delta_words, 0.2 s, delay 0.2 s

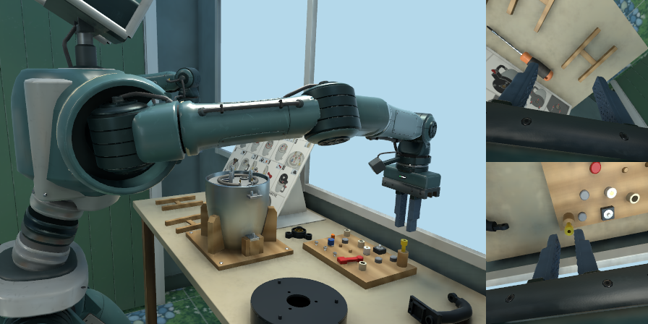R 356 311 824, 0 100 0, -46 0 89, 20. L -165 221 1221, -1 100 0, -84 -1 55, 72. Base. Camera 1207, 0 21 98, 100 -1 0

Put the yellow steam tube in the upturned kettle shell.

R right 7 down 8 away 4 cw 1 L up 1 tipaway 0 B500500500
